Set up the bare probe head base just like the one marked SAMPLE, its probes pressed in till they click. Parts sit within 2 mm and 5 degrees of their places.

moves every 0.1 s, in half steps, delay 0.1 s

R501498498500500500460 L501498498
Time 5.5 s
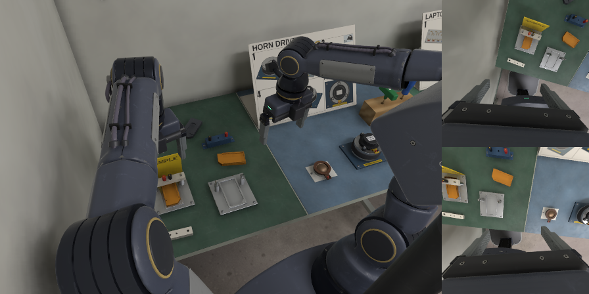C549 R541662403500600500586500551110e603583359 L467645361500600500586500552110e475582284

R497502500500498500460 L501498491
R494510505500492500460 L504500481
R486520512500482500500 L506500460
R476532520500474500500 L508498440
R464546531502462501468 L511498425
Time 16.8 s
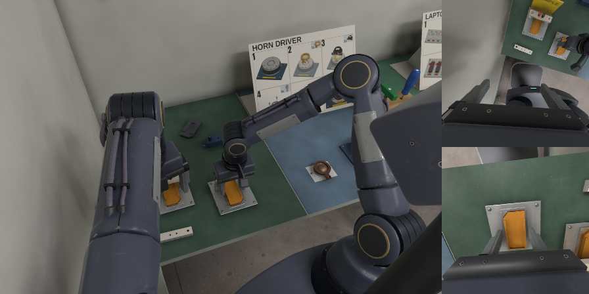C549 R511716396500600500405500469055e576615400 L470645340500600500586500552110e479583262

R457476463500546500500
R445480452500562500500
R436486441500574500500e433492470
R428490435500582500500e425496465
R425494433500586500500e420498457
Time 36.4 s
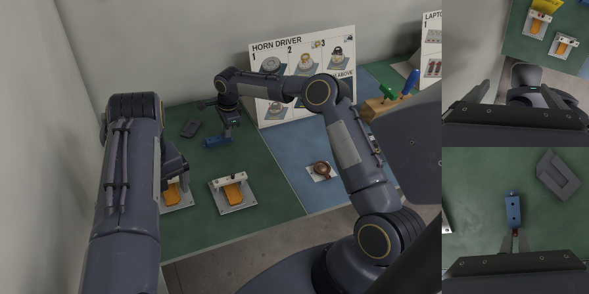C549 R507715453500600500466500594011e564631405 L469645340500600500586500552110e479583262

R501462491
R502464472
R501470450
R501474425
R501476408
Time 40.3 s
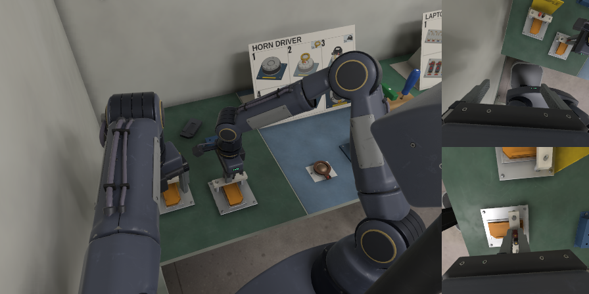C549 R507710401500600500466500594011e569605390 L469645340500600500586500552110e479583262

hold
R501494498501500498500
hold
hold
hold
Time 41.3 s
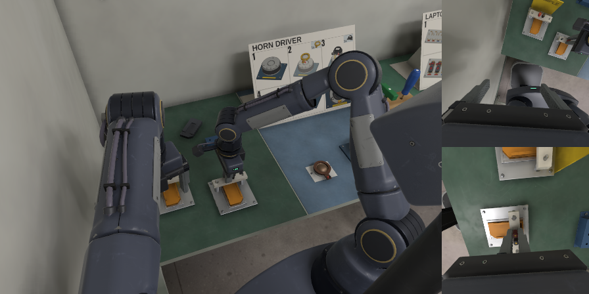C549 R507710401500600500466500594011e569605390 L469645340500600500586500552110e479583262

R501500498
hold
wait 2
R501488498
R501474498500500500540
R501452498500500500540
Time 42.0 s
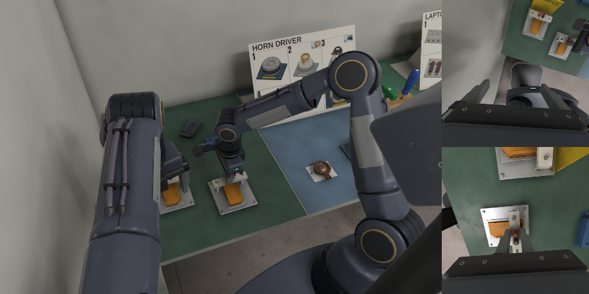C549 R507710401500600500466500594021e569605390 L469645340500600500586500552110e479583262

R500436497500500500540
R500424497500500500540
R501428498500500500527
R501444498
R501466498
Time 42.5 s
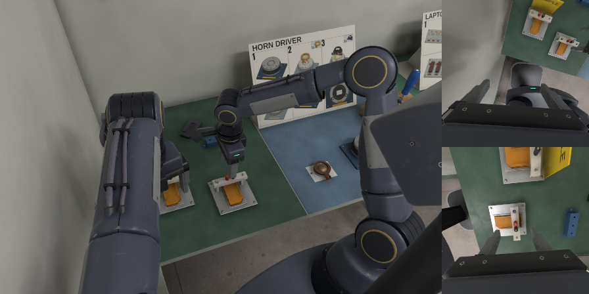C549 R507693401500600500466500594070e575599385 L469645340500600500586500552110e479583262

R500484500
hold
hold
hold
hold
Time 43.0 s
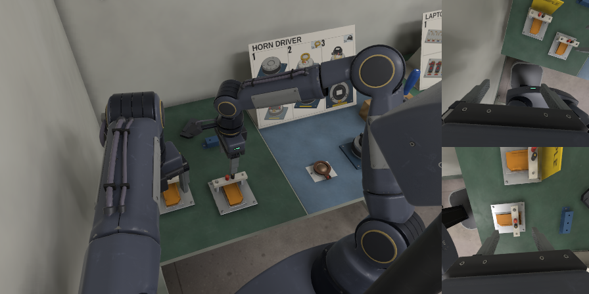C549 R507689401500600500466500594070e576597384 L469645340500600500586500552110e479583262

hold
R503500500
hold
hold
hold
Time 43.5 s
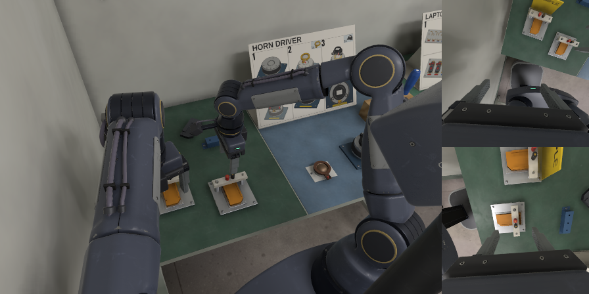C549 R507689401500600500466500594070e576597384 L469645340500600500586500552110e479583262

done
